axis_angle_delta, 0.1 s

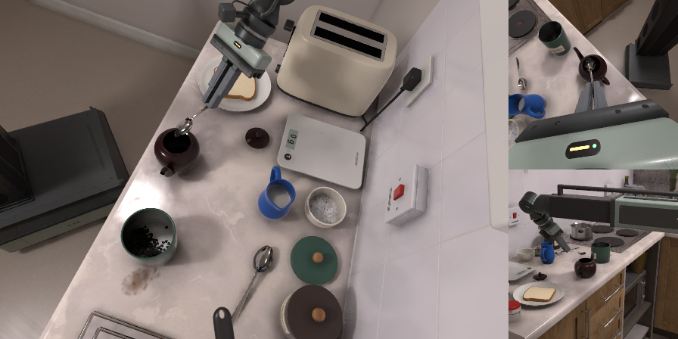R 496 -486 150, -56 -17 -81, -29 96 0, 7. Camera 293 -872 703, 34 33 -88, 87 -46 17

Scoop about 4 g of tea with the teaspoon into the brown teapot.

position: -2.0 -0.8 -2.3; rotation: 0.47 -0.88 -0.05 10.5; gripper: 0.0
